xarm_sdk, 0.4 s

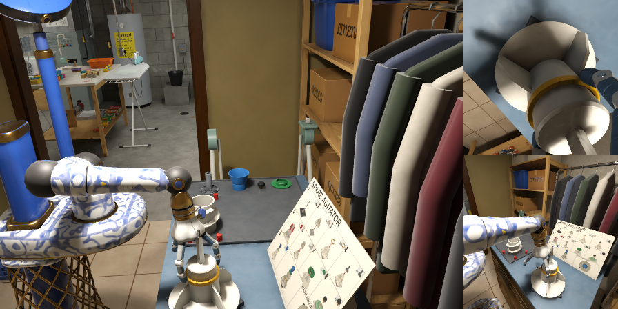R 435 -328 116, 11 -15 -98, 58 -79 18, 133, tips 0 -106 131, 54 28 148, -51 26 148. Base. Camera 535 -1167 803, 2 92 -39, 100 -4 -4
arm.set_servo_cartesian([434.8, -328.4, 115.5, 169.5, -0.1, 36.4])
arm.set_gripper_position(796)
arm.move_thumb(0.0, -106.1, 130.6)
arm.move_index(53.5, 27.5, 148.0)
arm.move_middle(-50.7, 26.5, 147.9)
base.move(0.0, 0.0, 0.0)

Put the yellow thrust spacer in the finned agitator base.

arm.set_servo_cartesian([434.6, -328.5, 121.0, 169.5, -0.1, 36.7])
arm.set_gripper_position(702)
arm.move_thumb(0.0, -73.0, 146.3)
arm.move_index(56.1, 32.1, 146.2)
arm.move_middle(-53.3, 31.1, 146.2)
base.move(0.2, 0.2, 0.0)
